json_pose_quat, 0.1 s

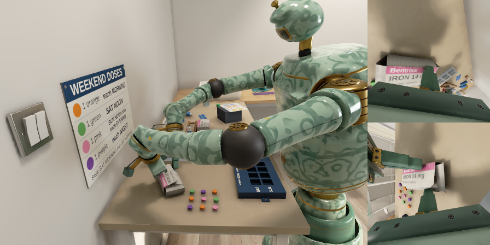R 571 91 848, -3 59 -81, 43 -72 -54, 0. L 628 139 851, 2 -55 -84, 54 -69 47, 0. Base. Camera 434 831 1283, 12 -93 -34, -99 -10 -8
{"right": {"position": [0.571, 0.091, 0.848], "rotation": [0.306, -0.927, -0.211, -0.056], "gripper": 0.000}, "left": {"position": [0.628, 0.139, 0.851], "rotation": [0.278, 0.918, 0.275, -0.072], "gripper": 0.000}, "base": [0.000, 0.000, 0.000]}

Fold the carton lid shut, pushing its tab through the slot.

{"right": {"position": [0.571, 0.091, 0.842], "rotation": [0.303, -0.928, -0.210, -0.053]}, "left": {"position": [0.627, 0.139, 0.853], "rotation": [0.277, 0.918, 0.275, -0.072]}}
